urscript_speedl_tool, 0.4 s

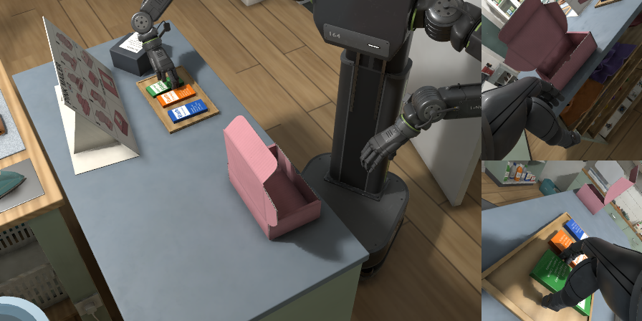R -291 1205 1433, 0 100 0, 57 0 -82, 63, tips 13 2 104, 20 77 106, 5 77 105, -8 34 56, -18 33 50. L 300 1106 972, 0 100 0, 97 0 26, 55, tips 13 -5 105, 18 -73 105, 3 -73 105, -11 -74 102, -23 -75 92. Base. Camera 2089, -4 75 66, 100 5 0

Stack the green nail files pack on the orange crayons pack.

speedl(in_tool([-0.001, 0.000, 0.008, 0.00, 0.00, 0.00]), a=5) # right
rq_move(90) # right
set_thumb([0.000, 0.016, 0.000]) # right
set_index([0.000, -0.011, 0.000]) # right
set_middle([-0.001, -0.014, -0.001]) # right
set_ring([0.000, 0.000, 0.000]) # right
set_little([0.000, 0.000, 0.000]) # right
speedl(in_tool([0.000, 0.000, 0.000, 0.00, 0.00, 0.00]), a=5) # left
rq_move(81) # left
set_thumb([0.000, 0.000, 0.000]) # left
set_index([0.000, 0.000, 0.000]) # left
set_middle([0.000, 0.000, 0.000]) # left
set_ring([0.000, 0.000, 0.000]) # left
set_little([0.000, 0.000, 0.000]) # left
set_base([0.000, 0.000, 0.000])
